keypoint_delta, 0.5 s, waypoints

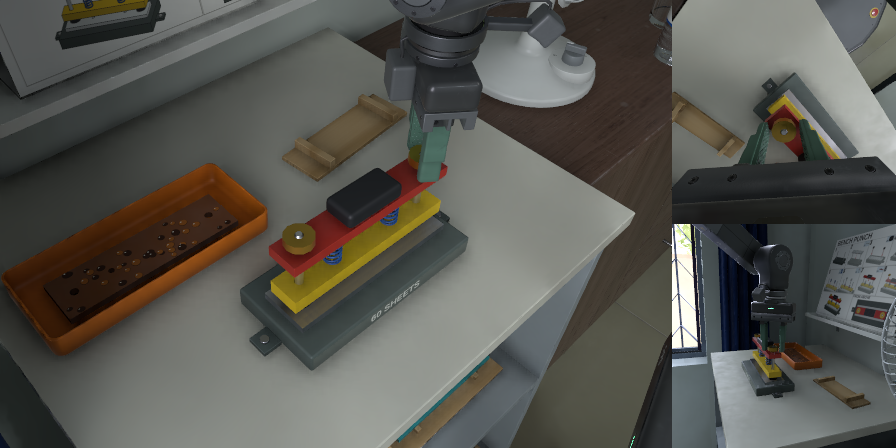R 102 450 523, 0 100 0, 13 0 -99, 38. Camera 576, 2 73 69, 100 -3 0

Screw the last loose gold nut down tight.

R500500500498499460502499540
